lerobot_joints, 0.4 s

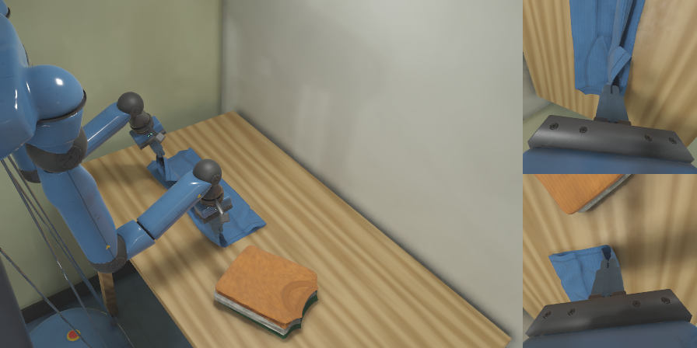R joints -4 4 111 -1 -106 -86, 478 -187 882, 15 0 -99, -99 0 -15, 2. L joints -11 1 123 -5 -102 95, 484 159 935, 37 2 -93, -93 7 -37, 2. Torso joints 699. Base. Camera -148 -1115 2016, 49 59 -64, 80 -60 6
{"right_j1.pos": -4.5, "right_j2.pos": 4.0, "right_j3.pos": 110.8, "right_j4.pos": -0.6, "right_j5.pos": -106.5, "right_j6.pos": -85.7, "right_grip.pos": 2, "left_j1.pos": -10.7, "left_j2.pos": 0.5, "left_j3.pos": 122.6, "left_j4.pos": -5.1, "left_j5.pos": -102.0, "left_j6.pos": 94.9, "left_grip.pos": 2, "t1.pos": 698.8, "forward.pos": 0.0, "left.pos": 0.0, "turn_left.pos": 0.0}

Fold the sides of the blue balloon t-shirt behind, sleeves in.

{"right_j1.pos": -4.6, "right_j2.pos": -1.1, "right_j3.pos": 115.1, "right_j4.pos": -1.0, "right_j5.pos": -102.3, "right_j6.pos": -85.7, "right_grip.pos": 0, "left_j1.pos": -13.9, "left_j2.pos": -7.7, "left_j3.pos": 129.4, "left_j4.pos": -8.3, "left_j5.pos": -99.9, "left_j6.pos": 106.4, "left_grip.pos": 0, "t1.pos": 698.8, "forward.pos": 0.1, "left.pos": 0.1, "turn_left.pos": 0.0}
